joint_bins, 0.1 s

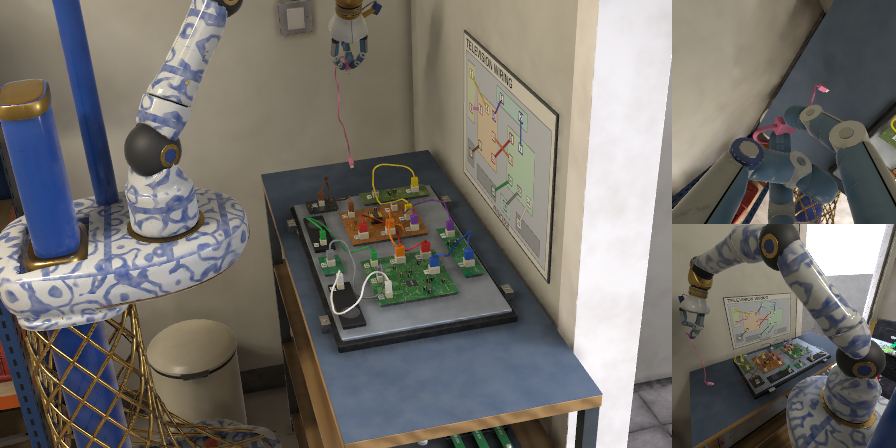R joints -37 34 -15 68 30 71 108, 535 351 300, 0 37 -93, -1 -93 -37, 19, tips 0 28 102, 12 2 148, -11 2 148. Torso joints 590. Base. Camera 107 -1742 1053, 15 86 -49, 98 -21 -6

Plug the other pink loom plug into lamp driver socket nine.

127 127 128 131 129 126 129 7 128 128 128 128 128 128 128 128 128 128 128 128 128
